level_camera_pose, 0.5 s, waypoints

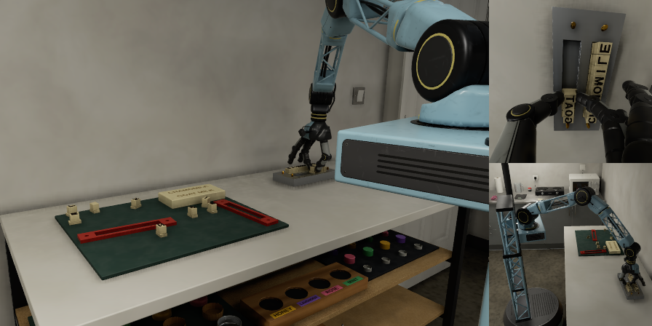R 279 334 1513, -3 100 4, -62 -5 78, 17, tips 0 -23 176, 30 100 173, 0 18 178, -30 101 173. Base. Camera 395, 0 21 98, 100 -2 0
R570584628497600504438495578017t500500500i500500500m500500500r500500500 B500500500

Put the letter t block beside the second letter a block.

R570585628496600504438495578003t500505498m500492497
